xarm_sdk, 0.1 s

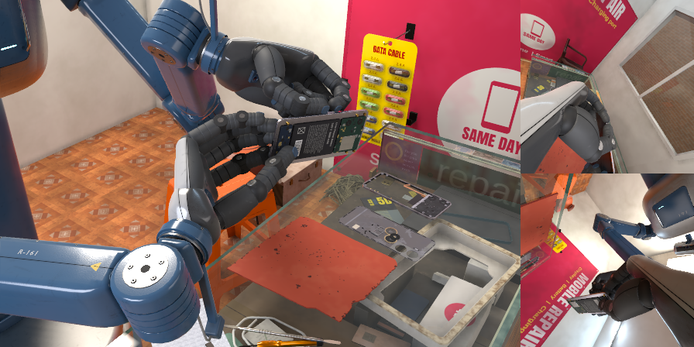R 846 46 229, 33 91 26, -94 34 0, 1, tips 22 55 177, 30 77 178, 6 76 178, -18 75 173, -39 75 155. L 884 124 271, 91 -31 -28, -25 -94 21, 0, tips 24 -53 155, 26 -80 157, 9 -64 91, -14 -60 82, -31 -59 74. Camera 1224 -500 603, -51 68 -53, 80 60 1
right.set_servo_cartesian([846.2, 46.3, 228.5, -1.0, 75.2, 69.0])
right.set_gripper_position(4)
right.move_thumb(22.0, 54.6, 176.7)
right.move_index(30.4, 76.8, 177.8)
right.move_middle(6.1, 76.3, 178.5)
right.move_ring(-18.1, 74.8, 172.8)
right.move_little(-38.8, 74.6, 155.4)
left.set_servo_cartesian([884.0, 123.5, 271.3, 143.7, -69.5, 19.5])
left.set_gripper_position(0)
left.move_thumb(24.3, -52.5, 154.7)
left.move_index(26.4, -79.6, 157.2)
left.move_middle(9.4, -63.5, 91.5)
left.move_ring(-14.3, -59.8, 81.6)
left.move_little(-30.9, -58.8, 74.0)

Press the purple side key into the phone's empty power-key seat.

right.set_servo_cartesian([846.1, 46.3, 229.0, -1.0, 75.0, 68.9])
right.set_gripper_position(2)
right.move_thumb(21.2, 79.7, 166.7)
right.move_index(28.1, 60.1, 171.0)
right.move_middle(6.3, 71.4, 176.2)
right.move_ring(-17.4, 71.7, 171.7)
right.move_little(-38.8, 75.3, 155.4)
left.set_servo_cartesian([883.9, 123.4, 271.3, 143.7, -69.6, 19.5])
left.move_thumb(24.5, -50.9, 154.8)
left.move_index(26.4, -81.6, 157.2)
left.move_middle(9.4, -63.6, 91.5)
left.move_ring(-14.6, -59.9, 81.8)
left.move_little(-30.2, -58.3, 74.4)
